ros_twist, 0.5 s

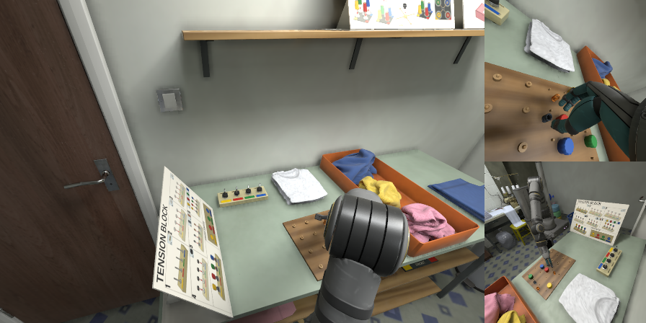R 407 -312 870, 0 0 -100, 80 -60 0, 26, tips 12 20 105, 20 58 105, 6 59 105. Base. Camera 25 134 1482, 80 -22 -56, -27 -96 0

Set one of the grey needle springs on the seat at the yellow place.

twist: {linear: {x: 0.002, y: 0.002, z: -0.001}, angular: {x: 0.00, y: 0.00, z: 0.00}}
gripper: {position: 0.026}
thumb: {thumb_x: 0.000, thumb_y: 0.000, thumb_z: 0.000}
index: {index_x: 0.000, index_y: 0.000, index_z: 0.000}
middle: {middle_x: 0.000, middle_y: 0.000, middle_z: 0.000}
cmd_vel: {linear: {x: 0.000, y: 0.000}, angular: {z: 0.000}}
